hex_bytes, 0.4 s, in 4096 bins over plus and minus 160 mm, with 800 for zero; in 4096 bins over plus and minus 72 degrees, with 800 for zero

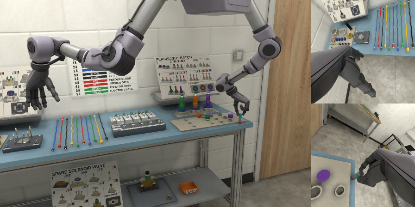R 480 476 1383, 0 100 0, 99 0 -14, 6, tips 14 31 125, 22 60 127, 5 43 74, -11 40 66, -27 38 60. L -431 262 963, 32 93 -19, 78 -37 -51, 96, tips 15 12 123, 26 -105 124, 5 -106 125, -16 -106 122, -40 -102 103. Base. Camera 1402, -1 28 96, 100 3 0

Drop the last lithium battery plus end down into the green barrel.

8127D17A68008007F2FFF8148737DB7F17727CA8008017C88018007D88067F67DD800800800800800800000800800800800800800800800800800800800800800800800800800
